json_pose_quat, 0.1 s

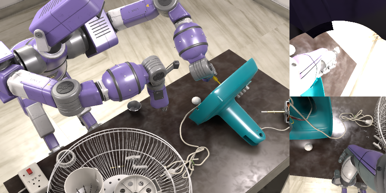R 441 256 89, -62 37 -69, 65 -25 -71, 16, tips 17 25 106, 17 68 107, 6 44 74, -10 40 66. L 455 562 82, 2 98 -21, 49 17 85, 0, tips 54 -100 78, 23 -46 56, 5 -44 52, -13 -42 47. Camera 1203 -369 1143, -55 40 -73, 61 79 -3
{"right": {"position": [0.441, 0.256, 0.089], "rotation": [0.352, -0.771, -0.502, 0.171], "gripper": 0.016, "thumb": [0.017, 0.025, 0.106], "index": [0.017, 0.068, 0.107], "middle": [0.006, 0.044, 0.074], "ring": [-0.010, 0.040, 0.066]}, "left": {"position": [0.455, 0.562, 0.082], "rotation": [0.154, -0.202, -0.750, -0.610], "gripper": 0.000, "thumb": [0.054, -0.100, 0.078], "index": [0.023, -0.046, 0.056], "middle": [0.005, -0.044, 0.052], "ring": [-0.013, -0.042, 0.047]}}

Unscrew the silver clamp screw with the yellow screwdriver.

{"right": {"gripper": 0.015, "thumb": [0.017, 0.026, 0.106], "index": [0.018, 0.069, 0.108]}, "left": {"position": [0.449, 0.558, 0.067], "rotation": [0.150, -0.174, -0.824, -0.518], "thumb": [0.055, -0.100, 0.078], "index": [0.023, -0.048, 0.055], "middle": [0.005, -0.048, 0.052], "ring": [-0.013, -0.044, 0.046]}}
